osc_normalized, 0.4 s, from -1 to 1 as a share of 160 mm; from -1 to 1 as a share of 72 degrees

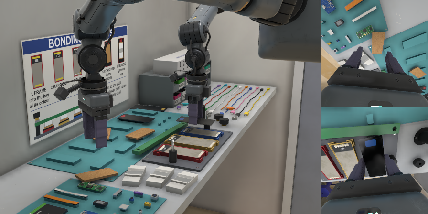R 329 -99 59, 0 0 -100, 6 -100 0, 56. L 442 341 112, -1 0 -100, 82 -57 0, 67. Base. Camera -133 1186 476, 40 -87 -27, -91 -42 0

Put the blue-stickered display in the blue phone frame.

[-0.110, -0.002, -0.125, -0.005, 0.001, -0.029, -0.12, 0.000, 0.000, 0.000, 0.000, 0.000, 0.000, -0.44, 0.000, 0.000, 0.000]
